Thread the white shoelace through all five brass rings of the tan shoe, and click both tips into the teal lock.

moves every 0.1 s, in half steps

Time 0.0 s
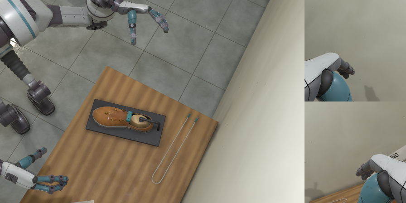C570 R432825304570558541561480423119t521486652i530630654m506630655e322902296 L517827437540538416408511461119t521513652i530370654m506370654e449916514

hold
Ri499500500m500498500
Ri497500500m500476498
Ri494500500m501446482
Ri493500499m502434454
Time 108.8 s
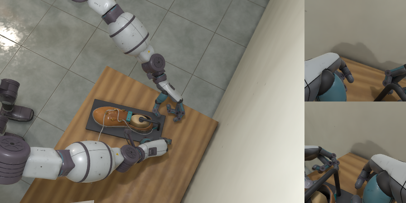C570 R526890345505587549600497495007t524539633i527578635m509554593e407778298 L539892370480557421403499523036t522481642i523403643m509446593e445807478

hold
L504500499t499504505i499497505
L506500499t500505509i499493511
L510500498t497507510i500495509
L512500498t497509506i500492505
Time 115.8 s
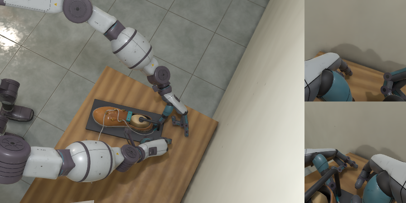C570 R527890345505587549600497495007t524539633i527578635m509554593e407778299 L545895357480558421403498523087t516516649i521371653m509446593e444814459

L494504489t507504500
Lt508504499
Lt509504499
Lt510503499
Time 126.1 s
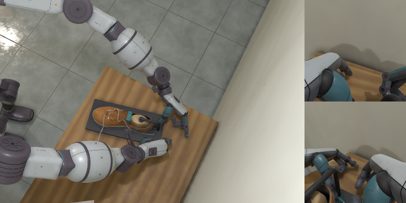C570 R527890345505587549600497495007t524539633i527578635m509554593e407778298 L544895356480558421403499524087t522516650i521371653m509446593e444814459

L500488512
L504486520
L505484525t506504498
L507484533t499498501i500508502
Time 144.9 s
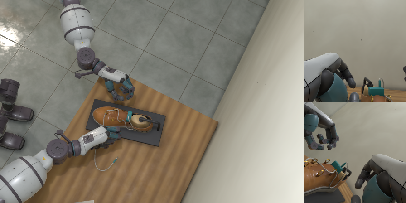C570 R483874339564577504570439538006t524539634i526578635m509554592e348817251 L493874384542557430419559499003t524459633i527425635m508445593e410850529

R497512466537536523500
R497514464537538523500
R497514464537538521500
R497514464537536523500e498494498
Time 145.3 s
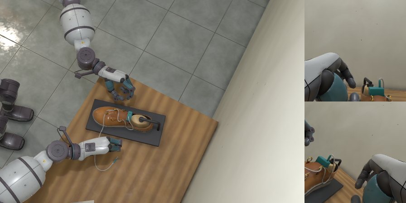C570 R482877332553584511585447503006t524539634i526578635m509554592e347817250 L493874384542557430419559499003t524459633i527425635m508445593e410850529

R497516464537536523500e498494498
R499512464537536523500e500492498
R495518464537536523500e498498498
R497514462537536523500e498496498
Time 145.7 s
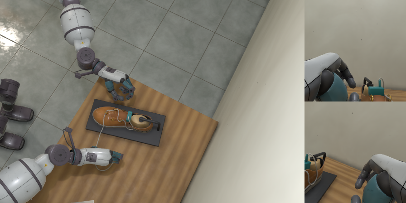C570 R481881325542588522588465469006t524539634i526578635m509554592e346816250 L493874384542557430419559499003t524459633i527425635m508445593e410850529

R497514462537536523500e498494498
R497516464537536523500
R497520464535534522500
R497526472528526517500
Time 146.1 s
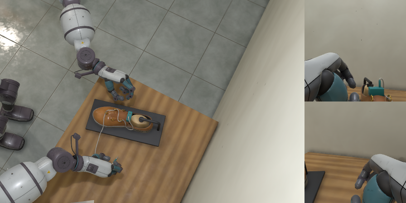C570 R480884319536586535581490442006t524539634i526578635m509554592e345816249 L493874384542557430419559499003t524459633i527425635m508445593e410850529

R498536478519518513500
R498546490509510506500
R499548496
R500542500e505514505
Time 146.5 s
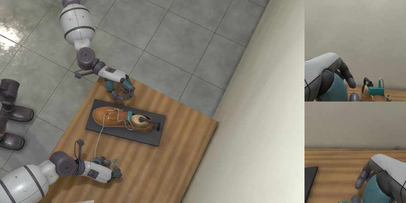C570 R479893317534585539578497437006t524539634i526578635m509554592e345819250 L493874384542557430419559499003t524459633i527425635m508445593e410850529

R500528500
R500512500
hold
R500500500
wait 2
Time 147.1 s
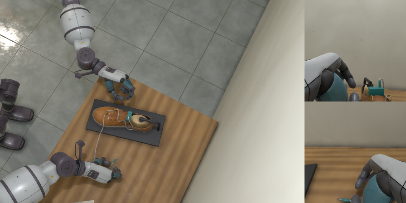C570 R479896317535585539578497437006t524539634i526578635m509554592e346820251 L493874384542557430419559499003t524459633i527425635m508445593e410849529

R501504506500504500500
R503506514500508500500
R505512524498514502500
R507514525498518502500
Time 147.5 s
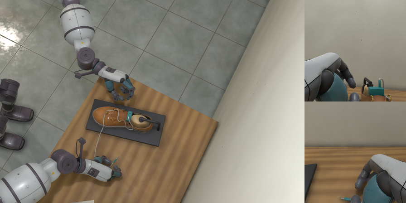C570 R480897319536586537574497433006t524539634i526578635m509554592e348822252 L493874384542557430419559499003t524459633i527425635m508445593e410849529

R507518523498514500500
R503518516498510500500
R500518508
R500516502
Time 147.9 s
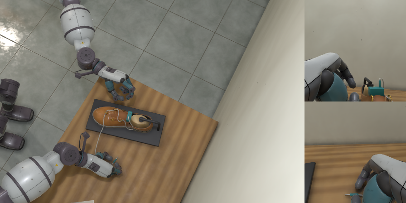C570 R481900323538586533569497428006t524539634i526578635m509554592e352826255 L493874384542557430419559499003t524459633i527425635m508445593e410849529

R500514498
R500510500
R500508500t500499500
hold
hold
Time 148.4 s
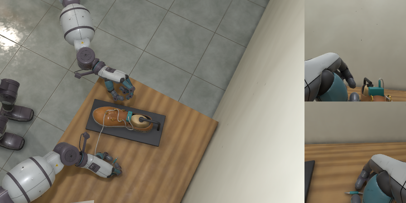C570 R481902322539586533569497428006t525540632i526578635m509554592e352827255 L493874384542557430419559499003t524459633i527425635m508445593e410849529

hold
R500504500t499498501
Rt499500501i500498500
Rt499504501i500495500
hold
Ri501495500
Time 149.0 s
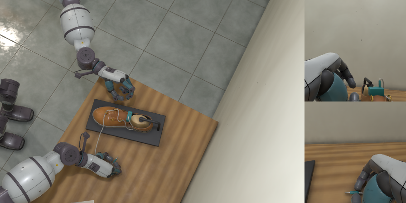C570 R481902323538586533569497428001t525543633i527573636m509554592e352827255 L493874384542557430419559499003t524459633i527425635m508445593e410850529

Rt500503500i501495500
Ri501495500
Rt499503500i500495500
Rt499503500i500496500
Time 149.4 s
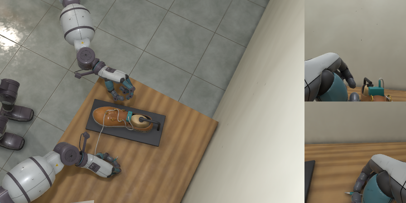C570 R481902323539586533569497428000t525545633i527567636m509554592e352827255 L493874384542557430419559499003t524459633i527425635m508445593e410850529

Rt499504500
R500500498t499500500e502492498
R500494498t500502499i501496498m500500499
R500484500t500505497i501493496m500500496
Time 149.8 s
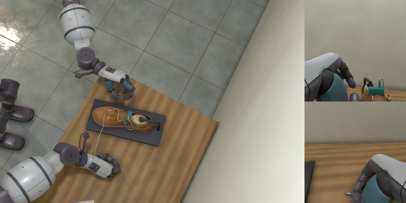C570 R481901322538586533569497428000t524546633i528566636m509554592e352826255 L493874384542557430419559499003t524459633i527425635m508445593e410850529

R497472505t501506497
R492460510t500504498i501496497m500500496
R487452515m500500496
R487456515m500500496
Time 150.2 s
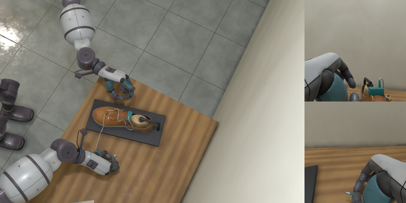C570 R479893324539586533569497428000t524546633i528566636m509554586e351824254 L493874384542557430419559499003t524459633i527425635m508445593e410850529

R491466514m500500496e499482494
R495482507i501495497m500500496
Ri501496497m500500496
Rm500500496
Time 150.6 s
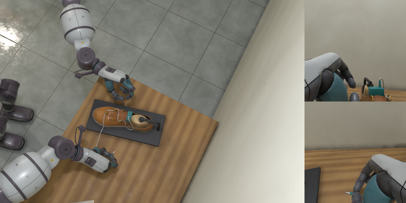C570 R478890326539586533569497428000t524546633i528566636m509554581e351822253 L493874384542557430419559499003t524459633i527425635m508445593e410850529

Rm500501497
R500500500
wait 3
R500500502
hold
hold
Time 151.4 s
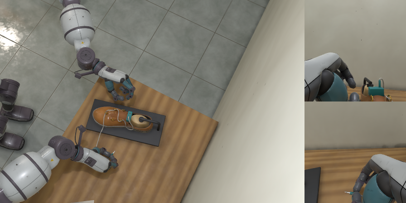C570 R478890326539586533569497428000t524546633i528566635m509555579e351822253 L493874384542557430419559499003t524459633i527425635m508445593e410850529

hold
R496494509501496496500 L493500495
R492486522501490494500 L484498491502500502500
R483476538502482489500 L470496483503500505500e511488496
R480468551503476485500 L463492479505498507500e515484493
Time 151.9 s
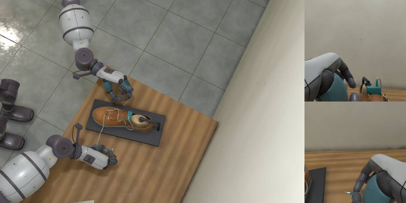C570 R477887330540584536573494432000t524546633i528566635m509555579e350822252 L490874382541558430418558500003t524459633i527425635m508445593e411849529

R479466559503470483500t501504498 L456492474505498507500e516488489
R482468563503468485500t501505497i501494497 L456492474507498507500e514492487
R494474560507468495500t501506497 L460498475e513496485
R507478556509468506500t501507496i501493496 L471496477503500505500e511498484
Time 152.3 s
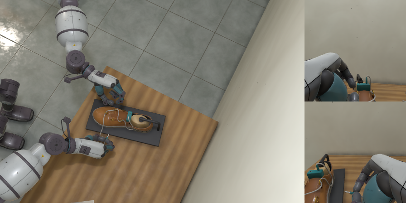C570 R473880343538580546585489448000t525546633i528566636m509555579e347821251 L482873377540563433416554501003t524459633i527425635m508445593e414847526

R518484551511466514500t501508496i501492495 L484504481503500504500e509502486
R524486548512466518500t502509496i502491495 L495508485
R523492544512470520500 L502514487
R522494537512474518500e550456517 L504512487
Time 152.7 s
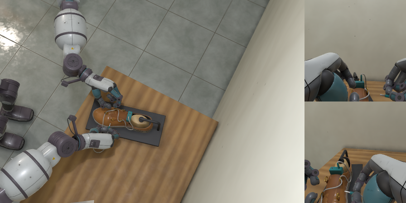C570 R476878353518580558595502468000t525546633i528566636m509555579e356814253 L480874374539564434415553501003t524459633i527425635m508445593e415848524

R515506526507482513500 L504512489
R511514512504490507500 L504512489
R503522505t501507496i501492495m500501500 L502510491
R502514500t500504498i500495497 L503504493
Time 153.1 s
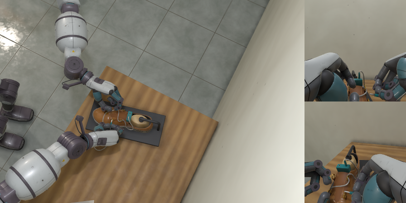C570 R477881357507578562597509477000t525546633i529566636m509556579e361810256 L480877372539564434415553502003t524459633i527425635m508445593e415850521

R500508500i500496498
Rt500503498
hold
hold
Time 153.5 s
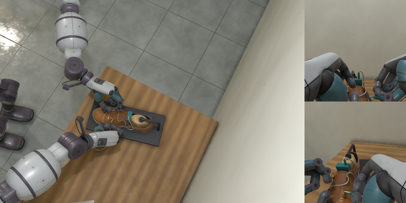C570 R477882357507578562597509477000t525546633i528566636m509556579e361811256 L481877372539564434415553502003t524459633i527425635m508445593e415850521

R500506500499498496500 L500500500500500502500
R500512500498496490500
R500518498497494486500 L498498500502500502500
R500518500497494486500 L498498500502500502500
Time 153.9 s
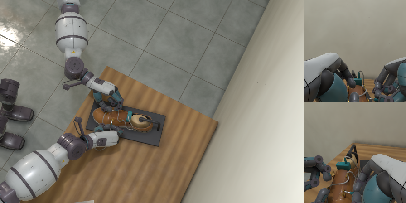C570 R477884357510579561598504479000t525546633i528566636m509556579e360813256 L481877372538565434415552502003t524459633i527425635m508445593e416850521

R501512504498496490500 L498498500503500505500
R500504510 L500502500505498507500
R502498512502500498500 L500502498508496511500
R502498512 L499504496509496513500
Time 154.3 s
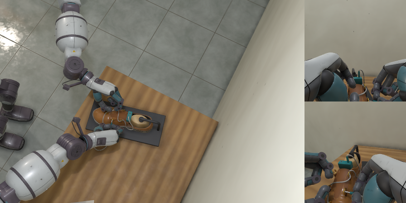C570 R478885358512578561598499481000t525546633i528566636m509556579e360816256 L480877372536569437412548502003t524459633i527425635m508445593e417848520

R500500510 L499502494508498511500
R500498508 L499504496508498509500
R499500506 Le513486493
R501498504e504492499
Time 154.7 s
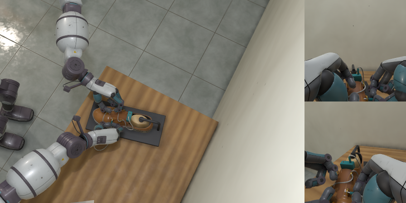C570 R478885360513578561598499481000t525546633i528566636m509556579e360817256 L480878371533574441410543503003t524459633i527425635m508445593e420845518

Re504492499
hold
hold
hold
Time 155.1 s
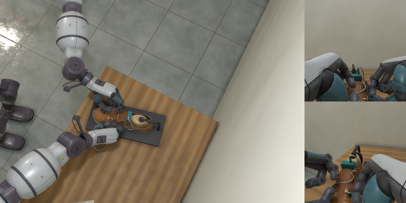C570 R478885360513578561598499481000t525546633i528566636m509556579e361816256 L480878371533574441410543503003t524459633i527425635m508445593e421845518

L499500496509496502500
R500500500498502500500 L498500490517492503500
R500500502 L497498482525488503500
R500500502498502502500 L494500481531486504500
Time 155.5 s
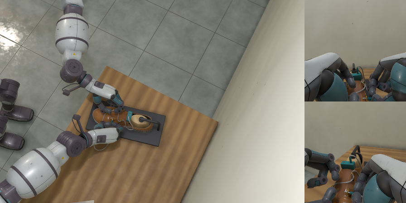C570 R478884360513579560598499480000t525546633i528566636m509556579e361816256 L480878370534579449409541503003t524459633i527425635m508445593e424843513

R502498502 L494500481535484503500e543474428
R501498504 L494500481535484503500e542474422
R501500504500500498500 L495504485531486502500e533482432
R499500504 L496512489525490503500e522492445
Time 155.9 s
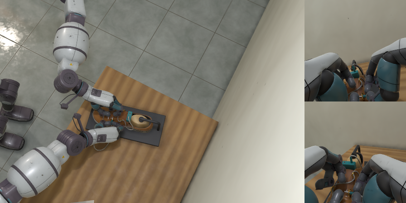C570 R478884361513579560598500480000t525546633i528566636m509556579e362816257 L479879368536589472408539503003t524459633i527425635m508445593e431839500

R500498502499498496500 L501518494518492500500e515496460
R499498504499496494500 L503518495514494499500
R498502502499498494500 L502518500512496500500
R498498502501498496500t501504498 L504512497508496500500
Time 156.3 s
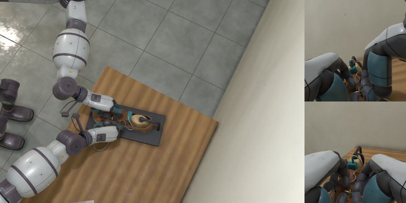C570 R478884362515579560598496481000t525546633i528566636m509556579e361817257 L479882367537591483408538503003t524459633i527425635m508445593e433839493

hold
hold
R500500500500500498500
hold
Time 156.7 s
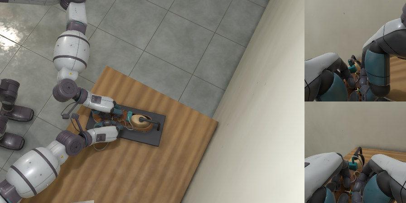C570 R478884362515578560598495482000t525546633i528566636m509556579e361818257 L479883367537592485407538502003t524459633i527425635m508445593e434839492

hold
hold
R500500502
L498500500t500499500i500501500
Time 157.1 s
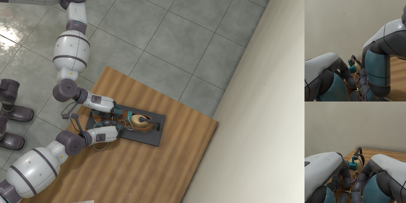C570 R478884362516578560598495482000t525546633i528566636m509556579e361818257 L479883367537592485407538502003t524459633i527425635m508445593e434839492

Lt500496500i500505500
hold
Lt500496500i501505500
Lt500497500i501505500
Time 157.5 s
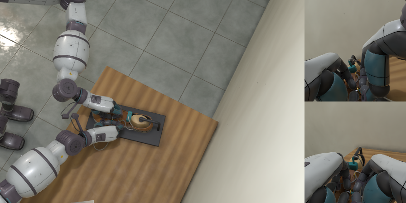C570 R478884362516578560598495482000t525546633i528566636m509556579e361818257 L479883367537592485407538502000t524455633i527430635m509445593e434839492

Lt500497500i501505500
Lt500497500i500505500
Lt500497500i499500500
Lt500496500
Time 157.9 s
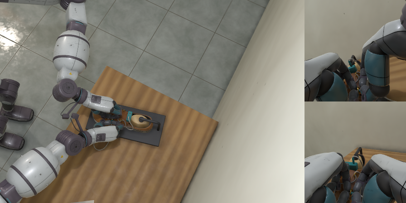C570 R478884362516578560598495482000t525546633i528566636m509556579e361818257 L479883367537592485407538502000t524452633i528434636m509445593e434839492

Lt500499499i501503498
Lt500498498i501505497m500501497
Lt500498498i501506498m500501496
Lm500501496
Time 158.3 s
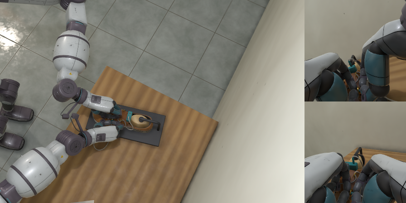C570 R478884362516578560598495482000t525546633i528566636m509556579e361818257 L479883367537592485407538502000t524452633i528435635m509446591e434839492

Lm500500496
Rt501502500i500498499 Li501503498m500500496
Rt500499500i500499500 L500500500m500500496
Ri500501500
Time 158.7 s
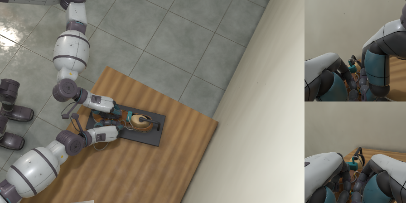C570 R478884362515578560598495482000t525546633i528566636m509556579e361818257 L479883367537592485407538502000t524452633i528435635m509446585e434839492

Lt500496498m500500496
Rt500498500i500502500
R500500502t500498500i500502500 Lm500500496
Rt500495500i499506500m500500501
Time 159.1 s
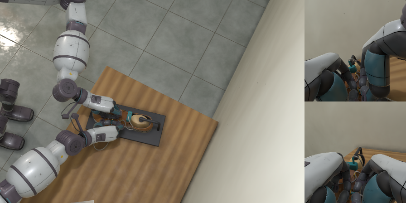C570 R478884362515578560598495482000t525544633i528568636m509556579e361818257 L479883367537592485407538502000t524452633i528435635m509446581e434839492

Ri499509499m500499506 Lt501496498m500499498
Ri499509499m500500507
Rt499500501i499504500m500500507
R499498496i499500500m500500507 L498500502502496502500
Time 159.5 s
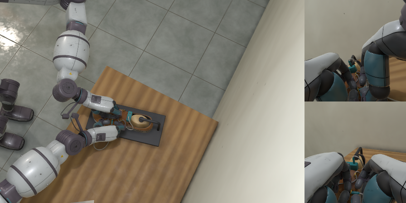C570 R478884362515578560598495482006t525540633i527577635m509556586e361818257 L479883367537592485407538502000t524452633i528435635m509445579e434839492

R498498492i500498500m500499506 L498498502505488503500
R497492482t500501500i500498500m500499505 L499496504511480504500
R495486473m500500502 L497496507518476509500
R493478465m500500501 L498492511525480511500i500504498m500499499e516482448
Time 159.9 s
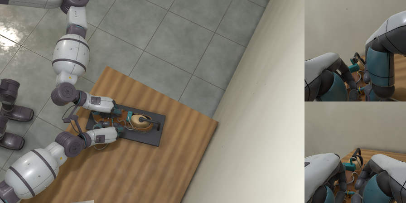C570 R478882359516578560598495482004t524541634i527575635m509555592e359817255 L479883369535593495407535494000t525452633i528435635m509445579e435840486

R490476461 L498490511527488515500t501495498i501505498e518472456
R492480469 L501488514527496513500t501494497i501506497
R496488480 L501490514521504512500t501493496
R498494492 L502492512512506508500t501493497
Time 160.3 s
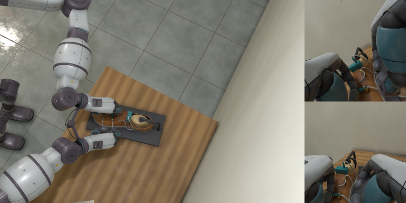C570 R476879353516578560598495482003t524541634i527575635m509555593e355812253 L478881372527596512404528496000t525452633i528435635m509444578e438835480

Lt500496498i500503499
hold
Lt501496498
R500500500
